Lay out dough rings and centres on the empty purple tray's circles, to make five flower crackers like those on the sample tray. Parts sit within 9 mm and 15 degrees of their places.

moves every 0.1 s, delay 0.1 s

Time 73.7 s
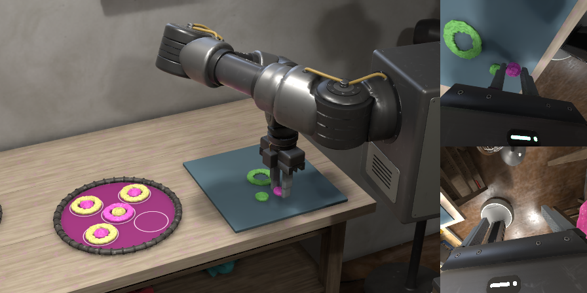C530 R677670665500600500596500529110e724590625 L532739603500600500554500416031e481644592

L438500486500507500500
L439500486500507501500e469497440
L439500486500507501500e475497442
L439499487500507501500e480498444
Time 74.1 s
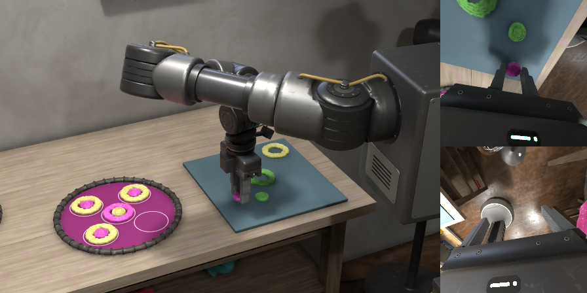C530 R677670665500600500596500529110e724590625 L508739598500600500546500411031e465643568

L438499487500507500500e484500445
L438500486500507500500e489500451
L438501486500507500500
L439502487500507501500
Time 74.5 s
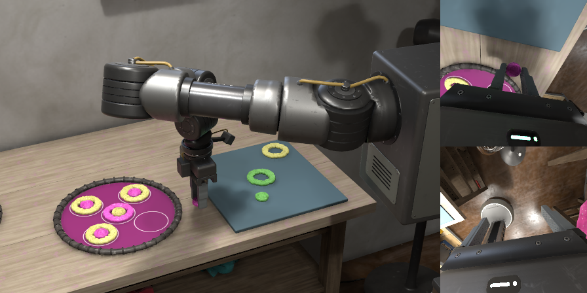C530 R677670665500600500596500529110e724590625 L484739593501600500538500407031e458643547

L440504487500507501500
L450505489500506501500
L463505492500504501500
L480504496
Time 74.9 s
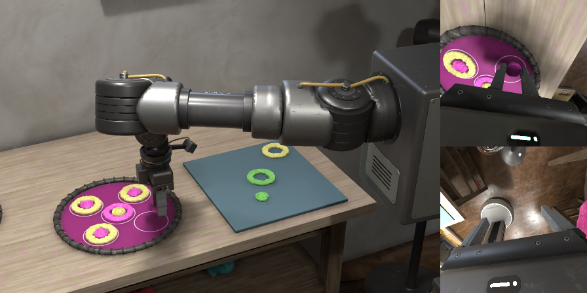C530 R677670665500600500596500529110e724590625 L463740588501600500530500405031e457645534

L492501499500501501500
hold
hold
L501500500500500500500
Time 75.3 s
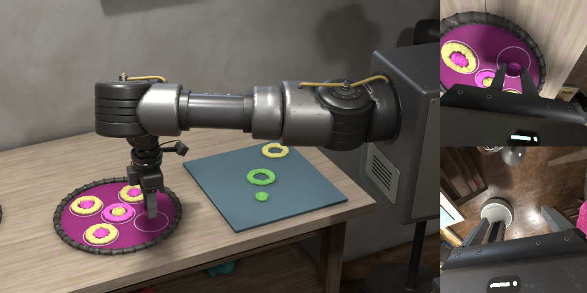C530 R677670665500600500596500529110e724590625 L459741587500600500529500404031e457645533

hold
L500505500
L500511500
L500514500
L500513500
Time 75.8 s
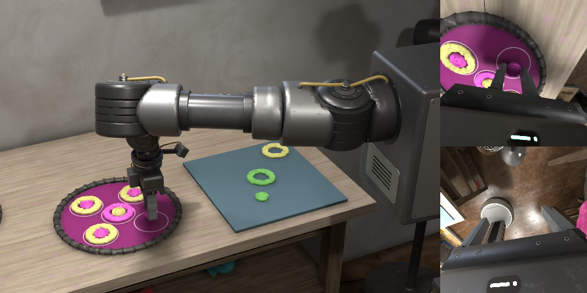C530 R677670665500600500596500529110e724590625 L459743587500600500529500404031e457646534

L500510500
L500506500500500500508
L500503500
hold
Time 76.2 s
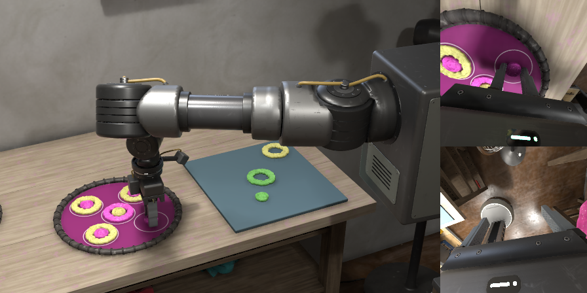C530 R677670665500600500596500529110e724590625 L459747587500600500529500404036e457647535

hold
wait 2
L500492500
L502485502e500492498
L509481509e500491504
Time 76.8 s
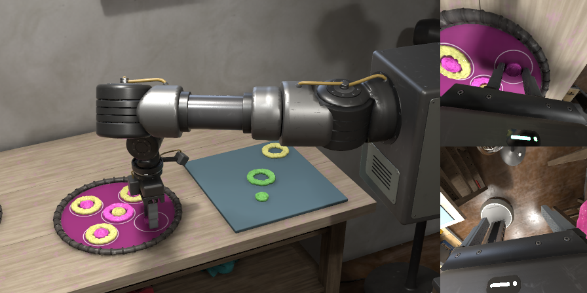C530 R677670665500600500596500529110e724590625 L459747587500600500529500404039e457647535

L519482518500500500540e502490517
L531486530500500500540
L538490538500500500540
L543496542500500500540
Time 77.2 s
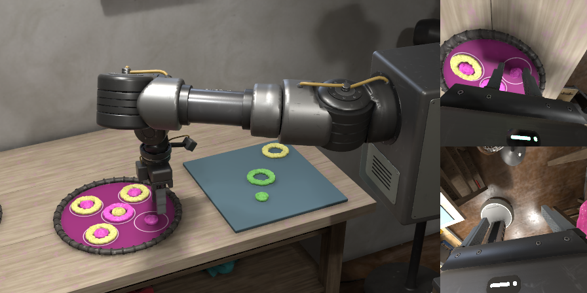C530 R677670665500600500596500529110e724590625 L465740593500600500529500404041e457643540

L544498543
L544500542
L544500542e519497553
L544500542
